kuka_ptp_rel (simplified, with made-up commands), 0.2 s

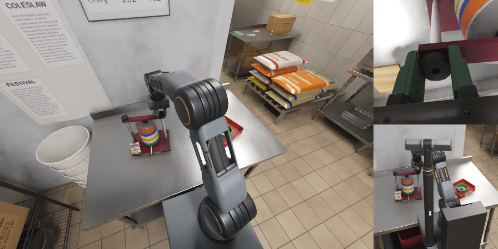R joints -12 29 85 0 66 -163, 552 107 251, 0 0 -100, 9 100 0, 30. Torso joints 581. Base. Head -18 48. Camera 15 142 747, 63 -21 -75, -31 -95 0

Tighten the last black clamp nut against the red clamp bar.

PTP_REL {A1 0.00, A2 -0.01, A3 0.02, A4 0.01, A5 -0.03, A6 18.24}
GRIP(0.0)
